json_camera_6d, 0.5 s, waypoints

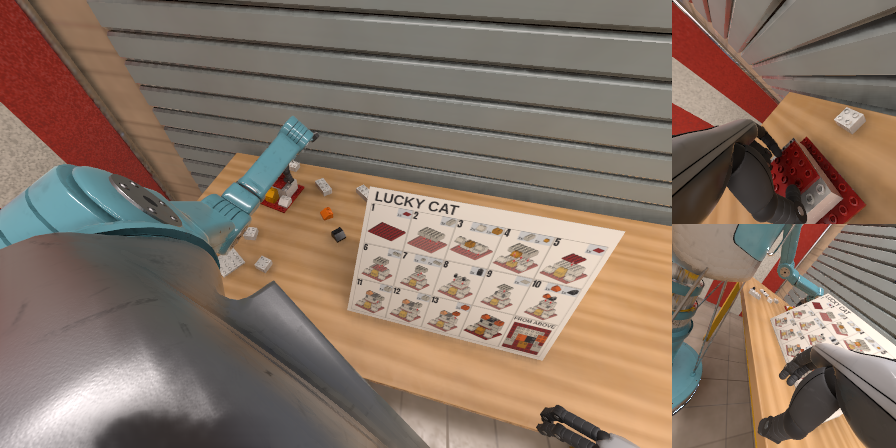R 355 348 372, -10 49 86, -57 -74 36, 60, tips 15 10 125, 21 84 126, 4 85 125. L -185 -144 789, 0 61 79, 89 35 -28, 30, tips 16 -16 109, 16 -77 109, 6 -45 63. Base. Head 45 52. Camera 587, 0 -62 -79
{"right": {"position": [0.355, 0.348, 0.372], "rotation": [-0.819, 0.454, -0.351, -0.565, -0.742, 0.359], "gripper": 0.060, "thumb": [0.015, 0.010, 0.125], "index": [0.021, 0.084, 0.126], "middle": [0.004, 0.085, 0.125]}, "left": {"position": [-0.185, -0.144, 0.789], "rotation": [0.449, -0.708, 0.546, 0.894, 0.354, -0.276], "gripper": 0.030, "thumb": [0.016, -0.016, 0.109], "index": [0.016, -0.077, 0.109], "middle": [0.006, -0.045, 0.063]}, "base": [0.000, 0.000, 0.000], "head": [0.786, 0.908]}

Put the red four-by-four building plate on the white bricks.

{"right": {"position": [0.355, 0.348, 0.373], "rotation": [-0.819, 0.454, -0.351, -0.565, -0.742, 0.359], "gripper": 0.060, "thumb": [0.015, 0.009, 0.125], "index": [0.021, 0.084, 0.126], "middle": [0.004, 0.085, 0.125]}, "left": {"position": [-0.188, -0.142, 0.789], "rotation": [0.449, -0.708, 0.546, 0.894, 0.354, -0.276], "gripper": 0.014, "thumb": [0.016, -0.023, 0.108], "index": [0.017, -0.071, 0.108], "middle": [0.006, -0.045, 0.063]}, "base": [0.000, 0.000, 0.000], "head": [0.785, 0.909]}
